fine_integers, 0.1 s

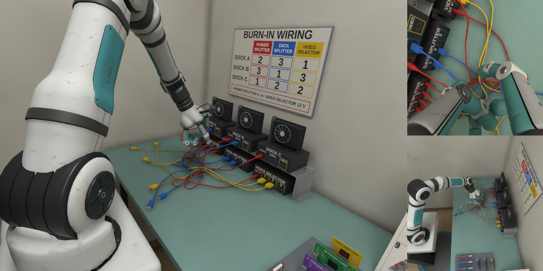R 549 307 964, 43 -25 -86, -74 45 -50, 39, tips 0 28 99, 19 -6 147, 16 22 108, -16 22 108, -20 -7 147. Base. Camera 51 -343 1305, 56 75 -36, 81 -58 6
54865,30723,96387,-13753,24428,-6535,3884,0,2835,9948,1900,-644,14695,1567,2211,10815,-1564,2177,10802,-1960,-651,14671,0,0,0

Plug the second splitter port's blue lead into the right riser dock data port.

52322,30331,95860,-10846,26576,-6934,3839,0,2782,9976,1891,-647,14698,1571,2209,10821,-1597,2156,10817,-1953,-644,14673,-4,0,2
